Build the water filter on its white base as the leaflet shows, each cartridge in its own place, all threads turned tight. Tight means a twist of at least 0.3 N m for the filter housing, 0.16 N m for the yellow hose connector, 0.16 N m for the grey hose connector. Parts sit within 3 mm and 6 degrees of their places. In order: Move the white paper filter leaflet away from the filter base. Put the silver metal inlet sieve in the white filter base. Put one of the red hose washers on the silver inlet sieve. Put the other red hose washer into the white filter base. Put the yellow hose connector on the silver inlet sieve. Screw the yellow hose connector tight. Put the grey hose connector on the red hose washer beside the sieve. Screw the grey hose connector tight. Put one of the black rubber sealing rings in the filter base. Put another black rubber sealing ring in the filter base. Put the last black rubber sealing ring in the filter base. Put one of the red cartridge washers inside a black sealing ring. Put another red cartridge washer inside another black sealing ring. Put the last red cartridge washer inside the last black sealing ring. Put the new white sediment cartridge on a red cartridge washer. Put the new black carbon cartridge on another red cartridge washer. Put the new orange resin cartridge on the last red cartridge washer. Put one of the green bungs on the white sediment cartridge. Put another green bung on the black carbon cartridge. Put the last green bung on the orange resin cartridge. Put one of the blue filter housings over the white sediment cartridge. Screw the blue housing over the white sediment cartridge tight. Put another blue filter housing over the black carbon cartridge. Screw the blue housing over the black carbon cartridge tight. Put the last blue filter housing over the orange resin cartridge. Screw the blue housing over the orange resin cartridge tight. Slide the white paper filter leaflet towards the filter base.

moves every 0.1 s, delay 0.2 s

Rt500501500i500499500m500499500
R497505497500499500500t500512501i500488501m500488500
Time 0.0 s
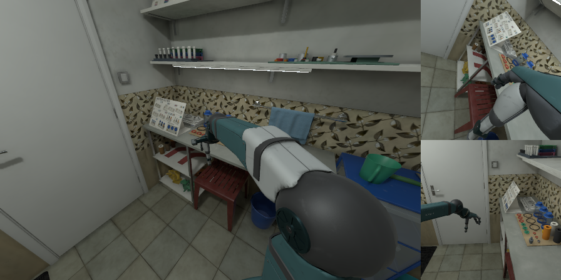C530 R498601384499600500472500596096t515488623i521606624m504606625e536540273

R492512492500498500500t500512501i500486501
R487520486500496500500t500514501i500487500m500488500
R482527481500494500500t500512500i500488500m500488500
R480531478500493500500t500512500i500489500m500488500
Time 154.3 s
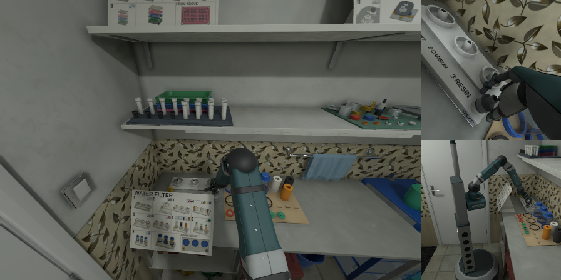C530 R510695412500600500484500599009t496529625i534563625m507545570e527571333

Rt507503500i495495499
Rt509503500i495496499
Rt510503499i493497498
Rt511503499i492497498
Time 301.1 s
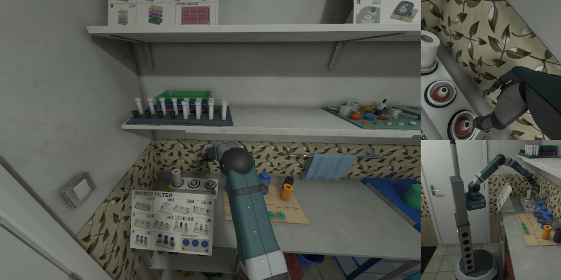C530 R498664433500600500479500598042t515508624i515586626m506544574e523569331

R556500498499509500500
R556500497499509499500
R556500497500509500500
R557501497500510500500
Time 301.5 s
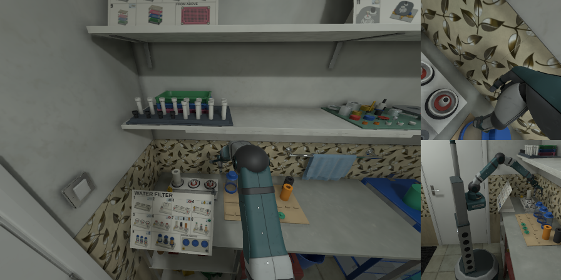C530 R519664432500600500492500600042t515508624i515586626m506544574e532565329

R557501497500509500500
R556501497500509499500
R556500497500509500500
R557500497500510500500
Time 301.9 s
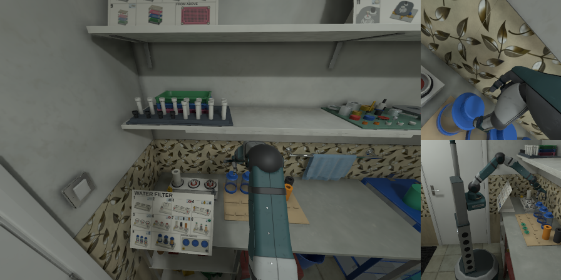C530 R546664431500600500508500600042t515508624i515586626m506544574e541564328

R557501496500510500500
R557501496500509500500
R557500497500509499500
R556501496500509499500
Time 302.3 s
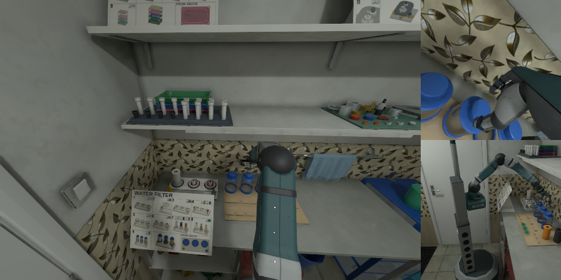C530 R570664430499600500523500597042t515508624i515586626m506544574e549565327

R556502496500509500500
R556502496500509500500
R556502496500508499500
R556502497500508499500
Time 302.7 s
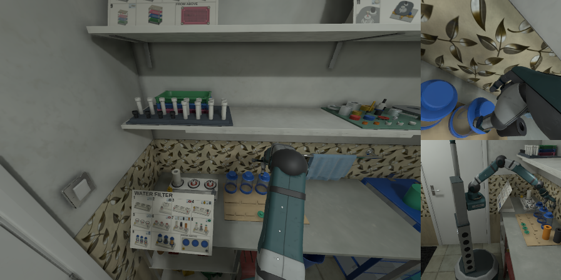C530 R593665429499600500536500593042t515508624i515586626m506544574e559568328

R556502498501508500500
R556503498501508500500
R555504498500507500500
R552505499500507499500
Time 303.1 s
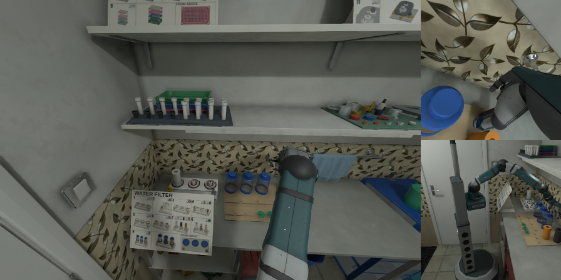C530 R617666428500600500547500588042t515508624i515586626m506544574e569575330

R545509500501506499500
R535512501501504499500
R523514500500502500500
R512514500500501500500
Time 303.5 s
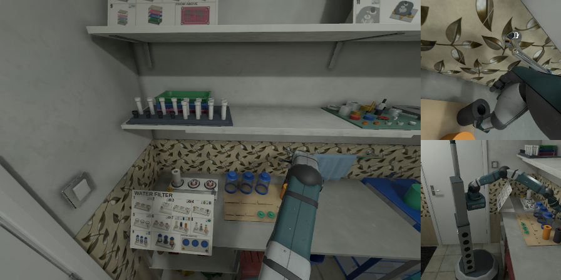C530 R638669428500600500555500583042t515508624i515586626m506544574e578586332

R505509500
hold
hold
hold
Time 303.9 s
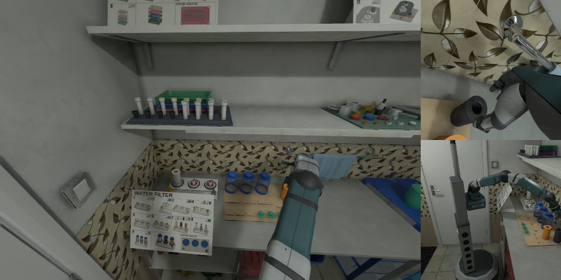C530 R643674428500600500557500582042t515508624i515586626m506544574e582593333

R499511499
R498522498
R499525499
R499521500
R500515500
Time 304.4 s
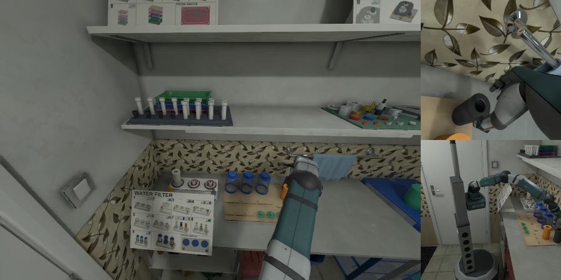C530 R642678428500600500557500583042t515508624i515586626m506544574e582595334

R500511499
hold
R500502500
hold
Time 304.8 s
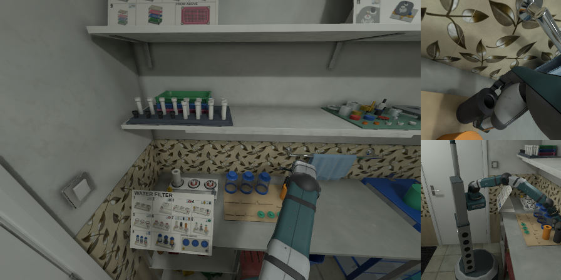C530 R642685428500600500556500583042t515508624i515586626m506544574e583598335

Rt500505500i500496500
hold
Ri500496500
Rt500504500i500495500
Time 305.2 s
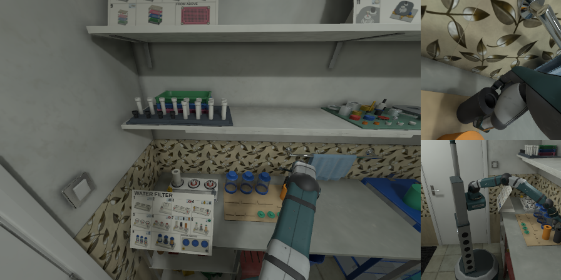C530 R642686428500600500556500583042t515508624i515586626m506544574e583599335

Ri500495500
Rt500504500i500495500
Rt500504500
Rt501510499i501490499m500500497
Rt501515498i501485497
Rm500500497
Rt501517497i501483497m500500497
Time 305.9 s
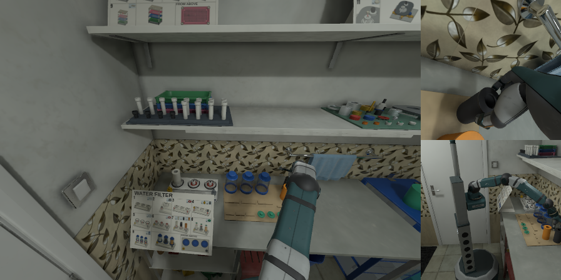C530 R642686428500600500556500583032t515514624i515579626m506544573e583599335

Rm500500497
Rt501517498m500500497
Rm500500497
hold
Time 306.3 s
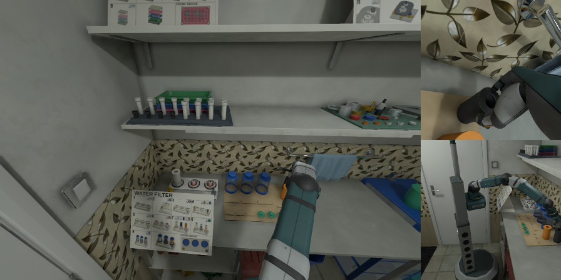C530 R642686428500600500556500583031t515515624i515578625m506544569e583599335

Rm500500497
R500498500
R499490500
R497482500m500501498
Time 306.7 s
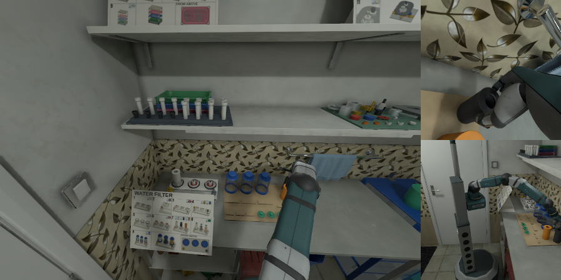C530 R642686428500600500556500583031t515515624i515578625m506544566e583599335

R490477502501499499500
R482477506501497499500
R469479511502495499500
R458483516502494499500
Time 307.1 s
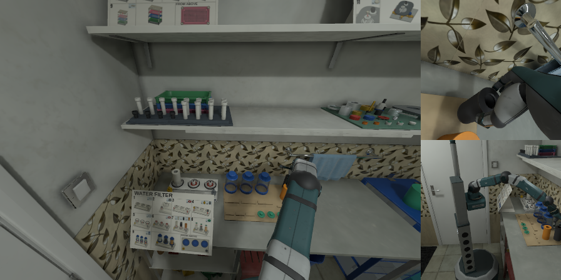C530 R640680428500600501556499583032t515515624i515578625m506545563e581594334

R454485520502493499500
R452486523502492499500
R452488524501492499500
R452488524501492500500t500517497
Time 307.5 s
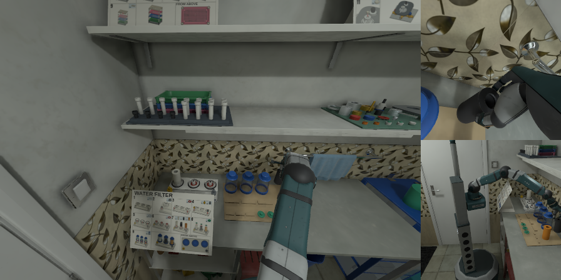C530 R624672435502600504548496587032t515515624i515578625m506545563e574586334

R450489522501492500500
R448490519500492500500
R447492514500492500500
R446493510500492500500
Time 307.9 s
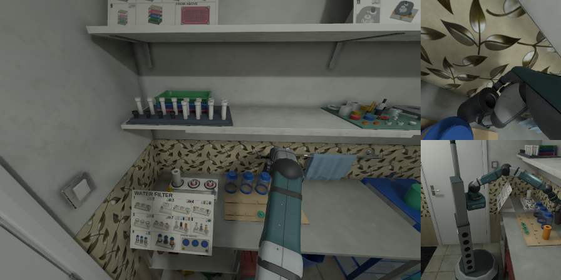C530 R604667444502600506537494593032t515515624i515578625m506545563e565584337

R445494506500492500500
R444496503500492500500
R444496502500492500500
R444497502499492500500
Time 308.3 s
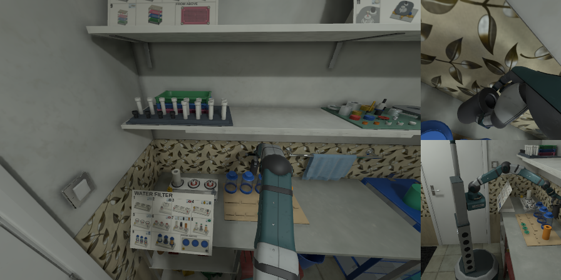C530 R581665449502600506525494597032t515515624i515578625m506545563e556580338

R444497502499492500500
R444497501499492500500
R444496500499491500500
R444496499499491500500
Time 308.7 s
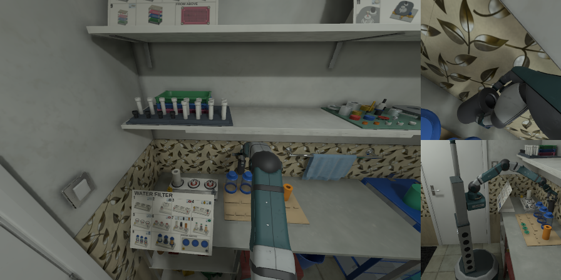C530 R557663450501600505513495599032t515515624i515578625m506545563e546577338

R444497498499492501500
R445497496499492501500
R445496493499491500500
R445497490499491500500
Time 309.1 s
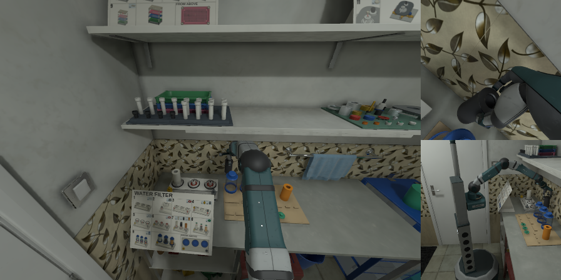C530 R534662449500600504500496600032t515515624i515578625m506545563e537575337

R446497487499492500500
R446497486499492500500
R446497485499491500500
R446499484499491500500
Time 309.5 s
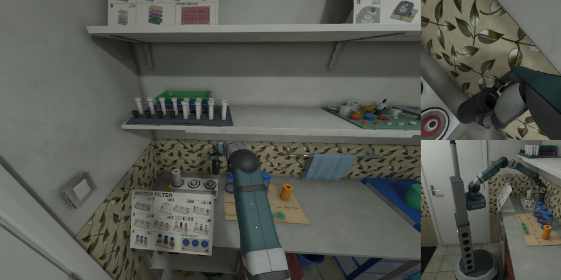C530 R513661446500600503488497599032t515515624i515578625m506545563e529574335

R448500485499492500500
R450501486499492500500
R457505488499493500500
R466509490499495500500
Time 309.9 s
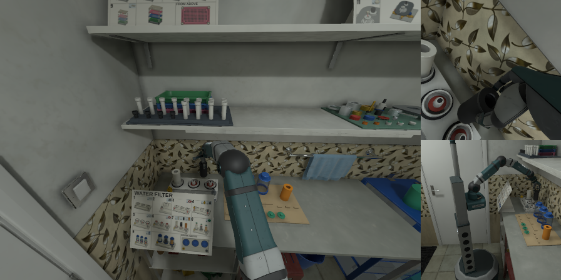C530 R488661438500600501474499597032t515515624i515578625m506545563e520573333

R479512493500497501500
R489512496
R495508498500499500500
hold
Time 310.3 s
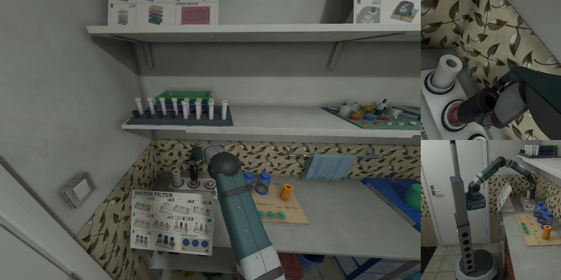C530 R474664434500600500466500594032t515515624i515578625m506545563e514575333

hold
hold
hold
hold
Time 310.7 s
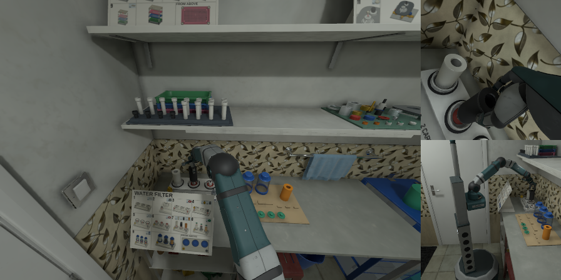C530 R472667434500600500465500594032t515515624i515578625m506545563e513576333

R500507500
R500514499
R500516500
R500515500
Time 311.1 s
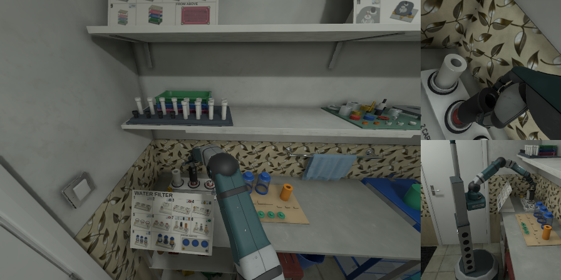C530 R472668434500600500465500594032t515515624i515578625m506545563e513576334

R501512499
R501510499
R500508500
R500506500t500513499i502487499
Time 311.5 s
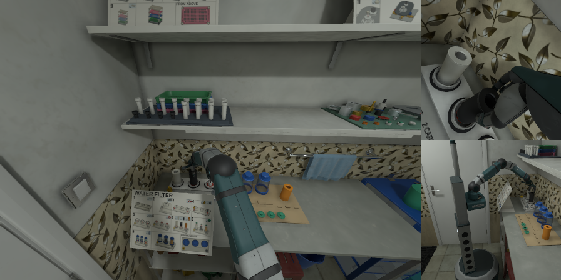C530 R472674434500600500465500594032t515515624i515578625m506545563e513579335

R500502500t500504500i501496500
Rt500499500i500501500
Rt500497500i499503500
Rt500495500i499505500
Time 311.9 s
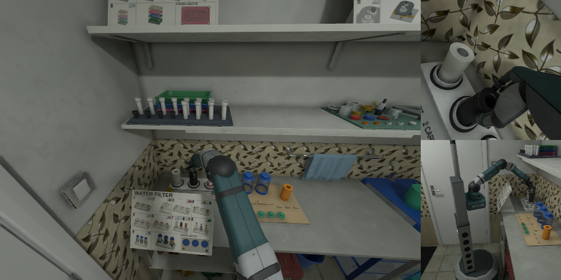C530 R472677434500600500465500594032t514514624i515579625m506545563e512580336

Rt501494500i500506500m500499505
Rt501496500i501504500m500499506
Rm500500506
Rm500500506
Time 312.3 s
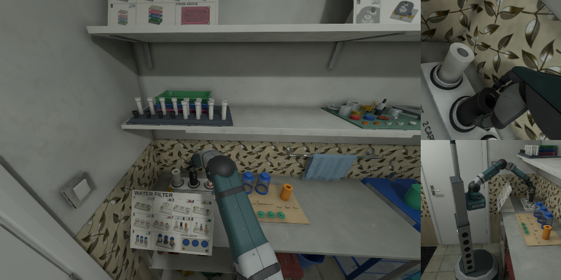C530 R472677434500600500465500594040t515509625i514584626m506544564e512580336

Rm500500505
Rt500501500
Rm500500502
hold
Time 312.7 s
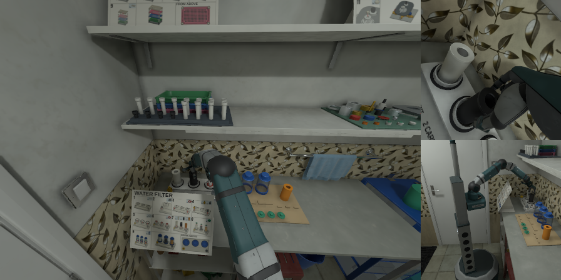C530 R472677434500600500465500594042t515507624i515586626m506544571e512580336

R500498500
R500489500
R502479500
R507476499500501500500
R515479497500502500500
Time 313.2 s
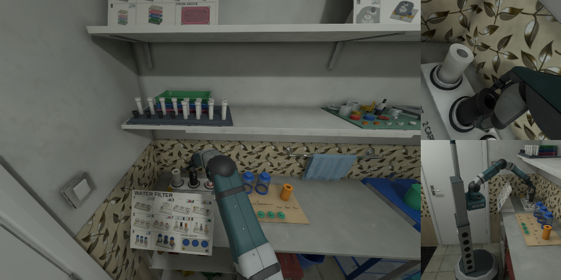C530 R472675434500600500465500594042t515508624i515586626m506544574e513579335

R528484496500504500500
R539489494500506500500
R547493493499507500500
R552495492499508500500
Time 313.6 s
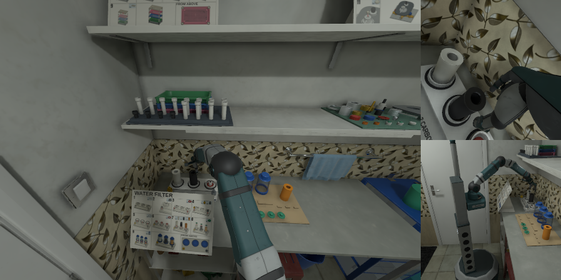C530 R479666433500600500469500595042t515508624i515586626m506544574e516573332

R554497492500509500500
R554498493500509500500
R554498493499509500500
R555499492499509499500
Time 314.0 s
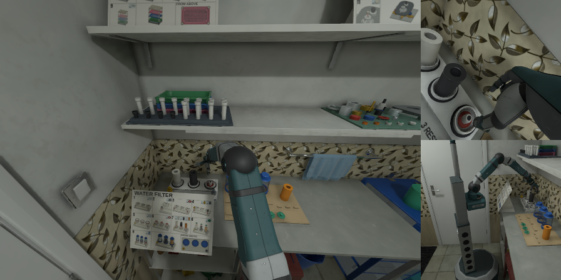C530 R500664429500600500480500598042t515508624i515586626m506544574e525565328

R555499492500509499500
R555500492500509500500
R555500492500510500500
R555500493500510500500
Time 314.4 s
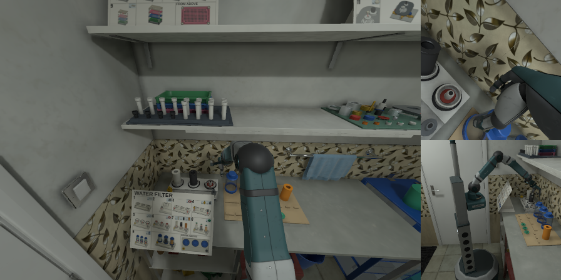C530 R523663426500600500494500600042t515508624i515586626m506544574e534561324

R556500492500509499500
R556501492499509499500
R555501492499510500500
R555501492500510500500
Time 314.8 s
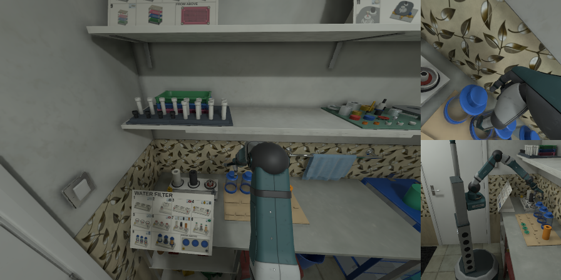C530 R546663423500600501509499600042t515508624i515586626m506544574e542559322

R555501491500510500500
R556501491500510500500
R556501491500510499500
R555501492500509499500
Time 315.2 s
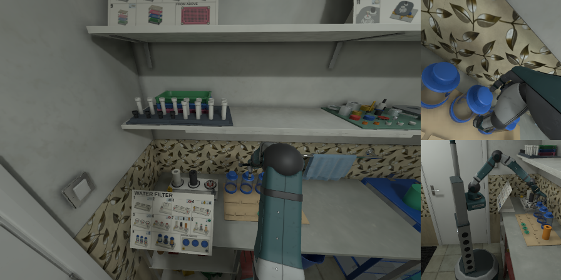C530 R569664419499600500524500597042t515508624i515586626m506544574e550559321

R555501491500509499500
R555502491500510500500
R555503491500509500500
R555503491500509499500
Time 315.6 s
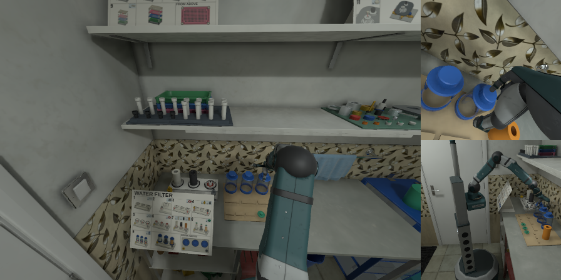C530 R593664416500600500537500593042t515508624i515586626m506544574e558561321

R553505491500509499500
R551506492500508500500
R543510493500506500500
R533513494500505499500
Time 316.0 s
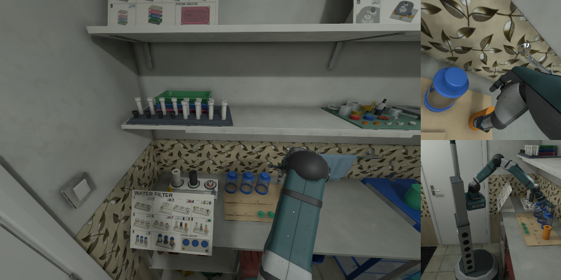C530 R616666413500600500550500587042t515508624i515586626m506544574e568566321

R520515495501503499500
R510514497
R505509499
R502503500500500500500
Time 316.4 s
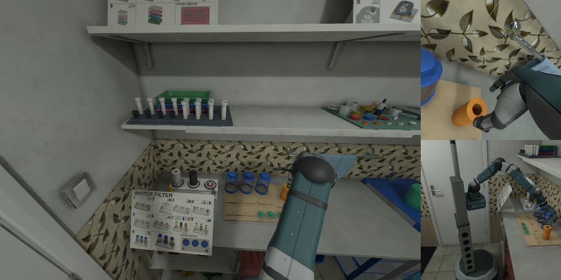C530 R630671411500600500556500583042t515508624i515586626m506544574e574572323

hold
hold
hold
R500511499
R499522499
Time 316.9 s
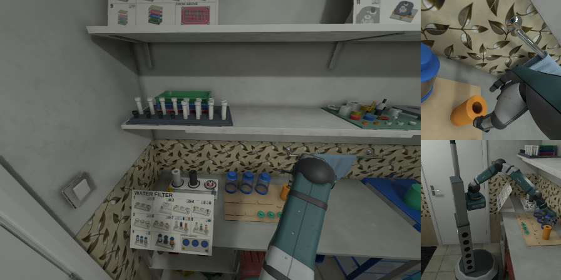C530 R631673410500600500557500582042t515508624i515586626m506544574e576573324

R500525500
R500521500
R500515500
R499511500
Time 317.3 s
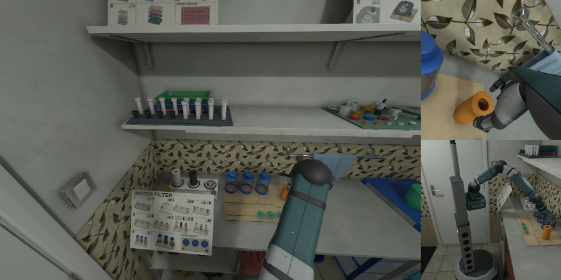C530 R631681410500600500557500582042t515508624i515586626m506544574e577576326

R500505500
hold
hold
Rt500504500i500495500
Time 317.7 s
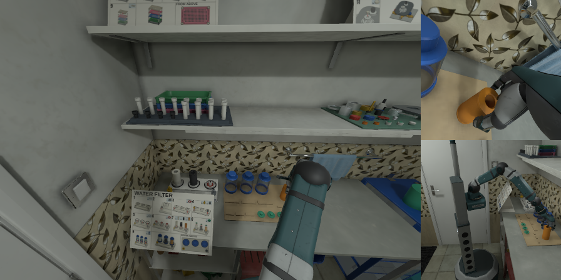C530 R631686410500600500557500582042t515508624i515586626m506544574e578579327

hold
Rt500504500i500495500
Rt500504500i500495500
Ri500495500
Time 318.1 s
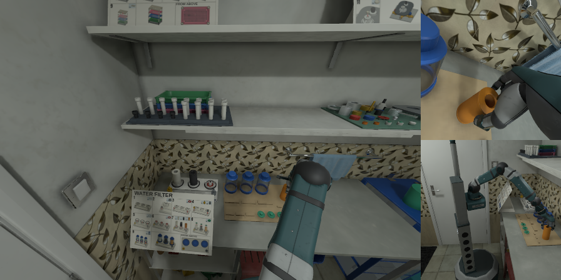C530 R631686410500600500557500582036t515512625i515581626m506544574e578579327

Rt500503500i500501500
Ri500496500
Rt500509499i500490499m500500497
Rt501514498i501484497
Rt501515498i502484497m500500497
Rt501517497i502483497m500500497
Rm500500497
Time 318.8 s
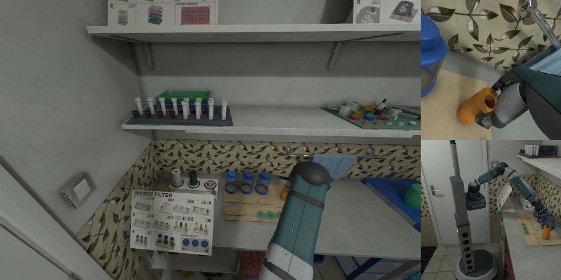C530 R631686410500600500557500582032t515514624i515578625m506544572e578579327

Rm500500497
Rm500500497
hold
Rm500500497
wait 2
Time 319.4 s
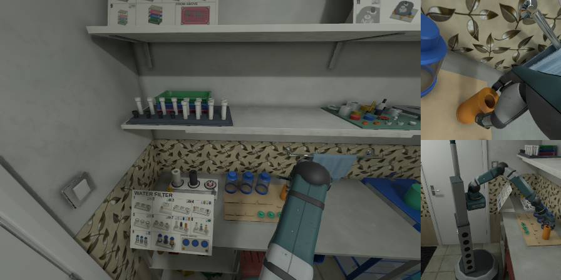C530 R631686410500600500557500582031t515514624i515578625m506544567e578579327

Rm500501498
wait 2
R499490500
R497480499
R491474498500499500500
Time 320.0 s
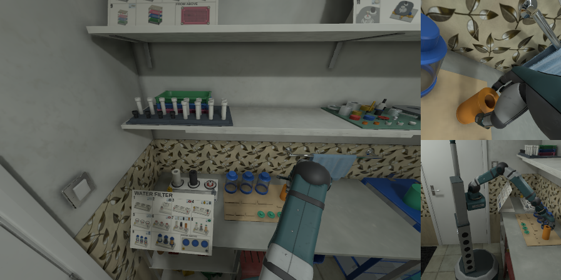C530 R631686410500600500557500582032t515514624i515578625m506545563e578579327

R482473497500498500500
R469475495500496500500
R458477494499494500500
R452479494499493501500
